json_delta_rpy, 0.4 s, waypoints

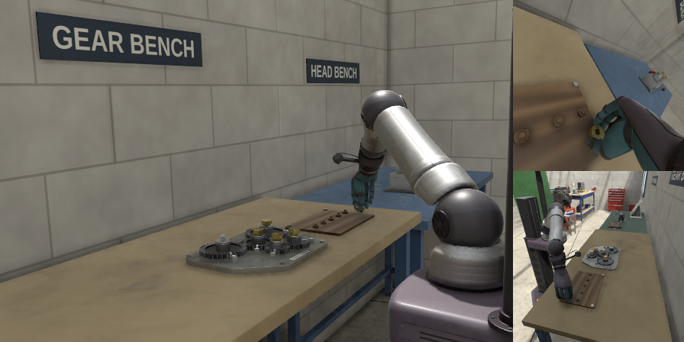R 544 -548 886, 0 0 -100, 65 -76 0, 20, tips 16 29 125, 21 64 125, 3 64 126, -12 58 122, -27 60 109. Base. Camera -191 924 1241, 61 -78 -14, -79 -61 -3

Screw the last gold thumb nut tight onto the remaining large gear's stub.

{"arm": {"position": {"x": 13.3, "y": 89.7, "z": 25.8}, "rotation": {"roll": 0.0, "pitch": 0.0, "yaw": 8.9}, "grip": 0.06, "thumb": {"thumb_x": 0.0, "thumb_y": 11.9, "thumb_z": -3.1}, "index": {"index_x": 0.1, "index_y": -6.4, "index_z": -1.7}, "middle": {"middle_x": 0.3, "middle_y": -5.2, "middle_z": -1.9}, "ring": {"ring_x": 0.0, "ring_y": -0.1, "ring_z": 0.0}, "little": {"little_x": 0.0, "little_y": -0.1, "little_z": 0.0}}, "base": {"forward": 0.1, "left": 0.0, "turn_left": 0.0}}
